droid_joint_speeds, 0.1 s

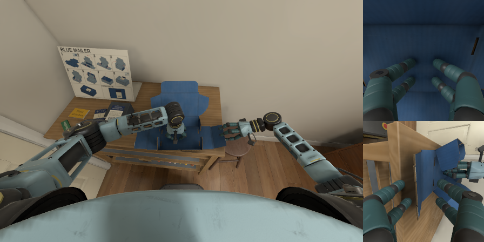R joints 6 50 -21 85 109 -75 -96, 404 -228 841, -1 85 -53, 0 53 85, 53, tips 18 -39 131, 19 31 131, -19 30 131, -19 -30 131. L joints 51 21 -79 95 51 -88 -19, 408 25 818, 4 1 -100, 0 100 1, 28, tips 19 23 131, 19 -21 130, -19 -22 131, -19 23 131. Torso joints 740. Base. Head 0 58. Camera 118 -6 1426, 53 0 -85, 0 -100 0

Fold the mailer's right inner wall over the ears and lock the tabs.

[-0.08, 0.08, 0.17, 0.36, 0.23, -0.03, 0.24, 0.61, 0.007, 0.019, -0.006, 0.000, 0.000, 0.000, 0.000, 0.000, 0.000, 0.000, 0.000, 0.000, 0.00, 0.01, 0.00, 0.01, 0.00, 0.00, 0.01, 0.67, 0.000, 0.000, 0.000, 0.000, 0.000, 0.000, 0.000, 0.000, 0.000, 0.000, 0.000, 0.000, 0.000, 0.000, 0.000, 0.00, 0.00, 0.00]
